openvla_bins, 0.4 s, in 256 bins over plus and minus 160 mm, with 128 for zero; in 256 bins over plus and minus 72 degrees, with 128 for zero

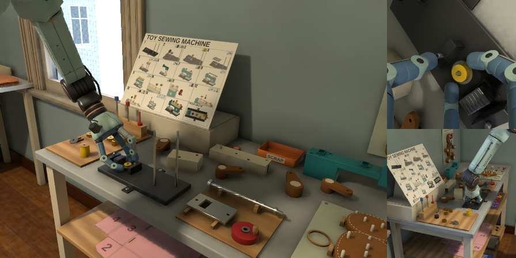R -184 89 845, 55 83 3, -71 45 54, 37, tips 0 -26 147, 23 14 147, -23 13 147. Base. Camera 435, 5 -93 -37

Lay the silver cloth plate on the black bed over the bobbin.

128 119 125 128 128 128 67 128 128 128 128 128 128 128 128 128 128 128 128
